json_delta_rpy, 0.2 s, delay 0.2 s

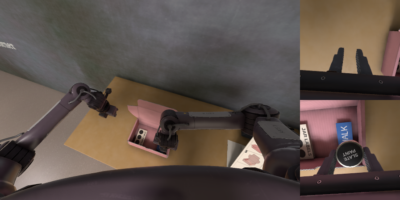R 307 -97 114, 16 -7 -98, -39 -92 0, 53. L 495 199 141, 19 -7 -98, -39 -92 0, 24. Base. Camera 128 -4 803, 57 -4 -82, -7 -100 0

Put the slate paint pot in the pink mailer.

{"right": {"position": {"x": 18.5, "y": 29.4, "z": -0.9}, "rotation": {"roll": -0.1, "pitch": 0.0, "yaw": 0.0}, "grip": 0.46}, "left": {"position": {"x": -0.2, "y": 0.5, "z": 0.0}}}
